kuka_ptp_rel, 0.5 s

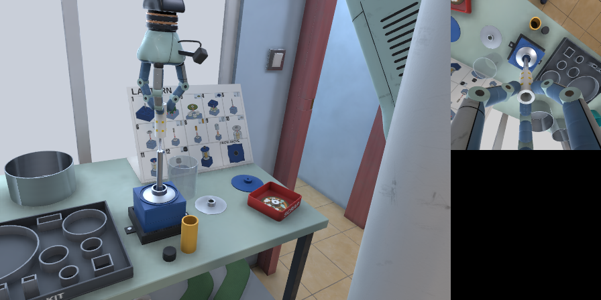R joints -20 21 81 -2 73 -74, 498 173 311, 0 0 -100, -7 100 0, 19, tips 0 -17 146, 14 8 146, -17 9 146. Torso joints 309. Camera -107 358 503, 79 -46 -41, -46 -88 10

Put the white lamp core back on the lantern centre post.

PTP_REL {A1 0.04, A2 0.87, A3 2.43, A4 -0.04, A5 -3.30, A6 0.08}
GRIP(4.4)
